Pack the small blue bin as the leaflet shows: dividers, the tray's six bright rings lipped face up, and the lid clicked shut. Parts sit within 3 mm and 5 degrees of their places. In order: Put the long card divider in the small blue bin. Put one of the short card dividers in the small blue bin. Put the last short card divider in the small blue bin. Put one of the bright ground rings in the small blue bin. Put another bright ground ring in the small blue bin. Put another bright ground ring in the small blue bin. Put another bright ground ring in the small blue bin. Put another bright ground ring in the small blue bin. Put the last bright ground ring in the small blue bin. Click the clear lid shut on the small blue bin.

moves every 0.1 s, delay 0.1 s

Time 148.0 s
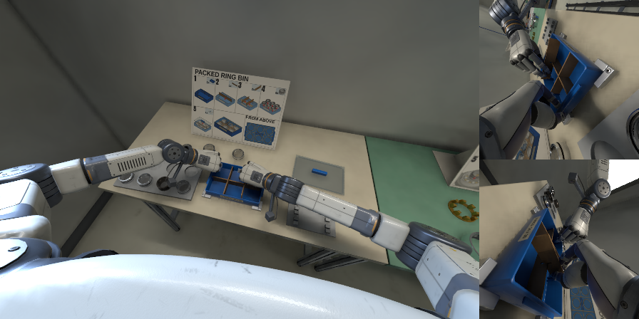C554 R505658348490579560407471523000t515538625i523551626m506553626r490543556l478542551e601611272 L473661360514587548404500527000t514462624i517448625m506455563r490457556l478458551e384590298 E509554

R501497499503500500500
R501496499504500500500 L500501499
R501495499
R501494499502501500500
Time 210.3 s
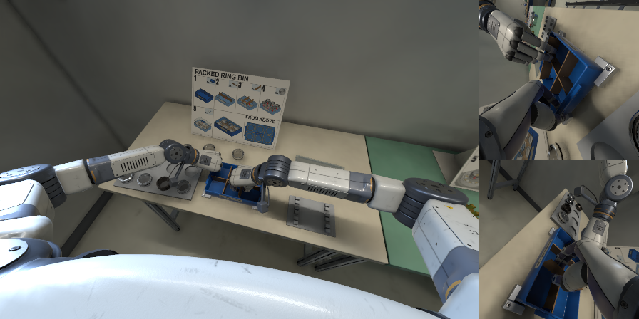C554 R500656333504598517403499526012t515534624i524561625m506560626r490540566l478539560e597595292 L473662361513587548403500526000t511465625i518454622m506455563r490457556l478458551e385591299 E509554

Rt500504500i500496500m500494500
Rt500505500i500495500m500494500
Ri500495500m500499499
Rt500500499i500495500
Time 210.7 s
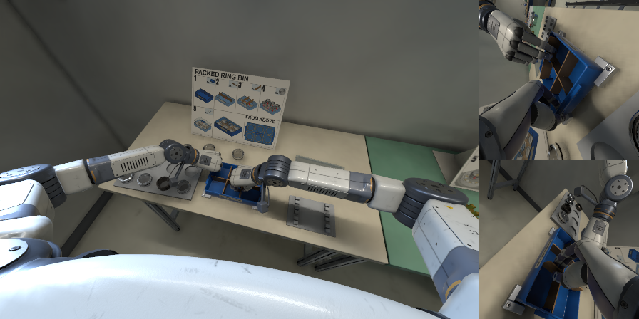C554 R500656333504598517403499526002t515538625i524556625m506554626r490540566l478539560e597595292 L473662361513587548404500526000t511465625i518454622m506455563r490457556l478458551e385591299 E509554

Rt500502499m500499499
Rt501509497i499497499m499493498r500500499l501500499
Rt502518494i498495497m499490496r500500497l501500497
Rt502522492i497492496m499489495 Lt506466485i507529479
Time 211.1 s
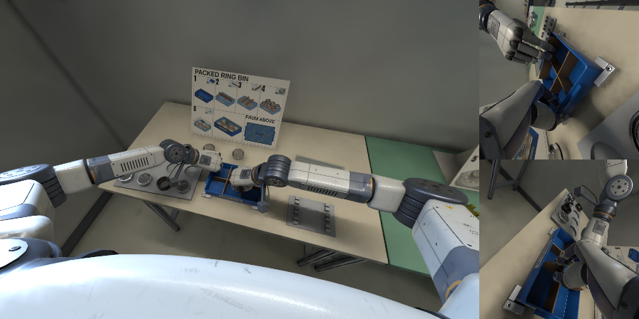C554 R500656333504598517403499526000t515539624i524553625m506553625r490540565l479539559e597595292 L473662361513587548404500526000t511465625i518454622m506455563r490457556l478458551e385591299 E509554

Rr500500497l501500497
Rr500500497l501500498
R500502500501500499500m499489494l501500498
R499503500503500499500r500500497l500500498
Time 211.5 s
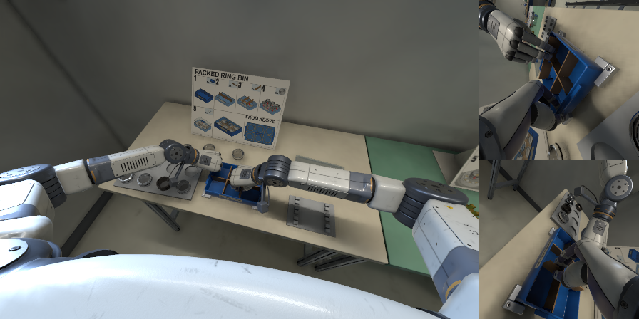C554 R500656333504598517403499526000t515541624i523553625m506553626r490540562l479539556e597595292 L473662361513587548404500526000t511465625i518454622m506455563r490457556l478458551e385591299 E509554

R499504499504500499500
R499505499504500499500r500501497l500500498
R499505500503501499500
R499505500502500499500
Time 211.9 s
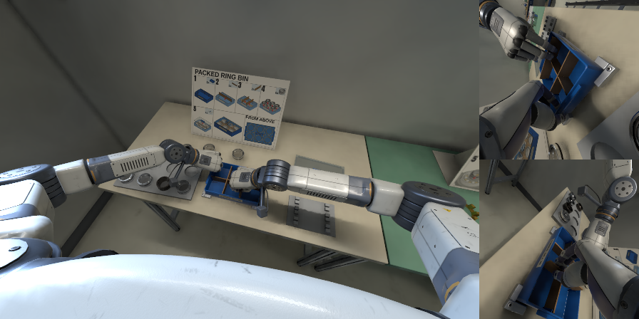C554 R500658333506597522403500526000t515541624i523553625m505553626r490540559l479539553e597597291 L473662361513587548404500526000t511465625i518454622m506455563r490457556l478458551e385591299 E509554

R499505500m500488494r500501498l500501499
R499506500501500500500
R499506501
R499506501i499493497r499501499l500501499
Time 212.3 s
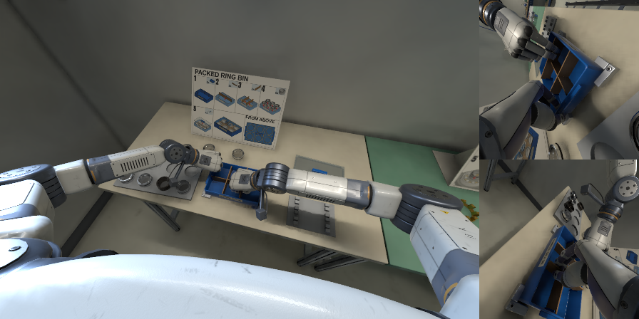C554 R500659332506597524403500526000t515540624i523553625m507553625r490541557l478540552e597598290 L473662361513587548403500526000t511465625i518454622m506455563r490457556l478458551e385591299 E509554

R499507501 Lt505466485i507530478
R499506500501500500500
R499505500
R499504500
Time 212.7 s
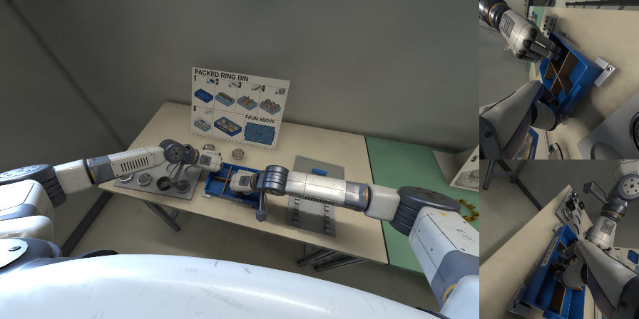C554 R500662332506597525403499526000t515540624i523553625m507553625r490542556l478541551e596599290 L473662361513587548403500526000t511465625i518454622m506455563r490457556l478458551e385591299 E509554

R499504501
hold
hold
R499500501 L499501501500500500500
hold
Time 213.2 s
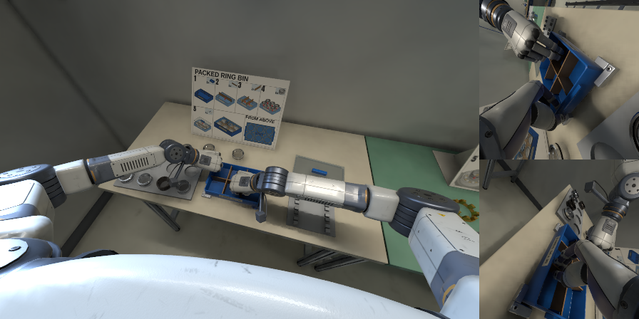C554 R500662333506597525403499526000t515540624i523553625m507552625r490542556l478541551e596600289 L473662361513587548403500526000t511465625i518454622m506455563r490457556l478458551e385591299 E509554

L499501501
hold
Rt501517493i499495498m498490495r500501500 Lt504470488i506527482
R500501501t500507498i500498499m499496498 Lt501487497i502512494
Rt500499500i500501500m500501500r500499500 Lt500501500i500499500
Rt500497500i500503500m501503500r500499500 L499501501t500502500i499497500
